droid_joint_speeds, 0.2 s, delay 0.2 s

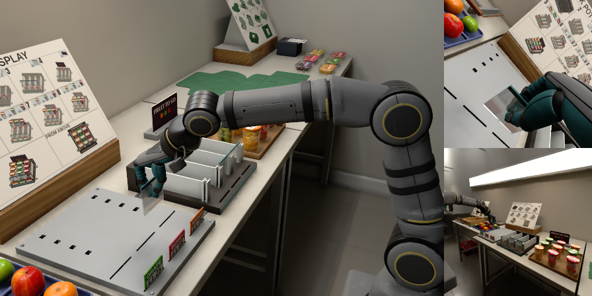R joints 6 11 20 91 -20 42 22, 557 86 935, 3 -4 -100, 100 1 3, 0, tips 13 32 104, 17 43 105, 4 43 105. Torso joints 378. Base. Camera 135 700 1401, 36 -82 -45, -91 -41 2

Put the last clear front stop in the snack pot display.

[0.43, -0.20, -0.19, 0.24, 0.61, -0.20, -0.98, 1.00, 0.000, 0.000, 0.000, 0.000, 0.000, 0.000, 0.000, 0.000, 0.000, 0.000, 0.000, 0.000, 0.00]
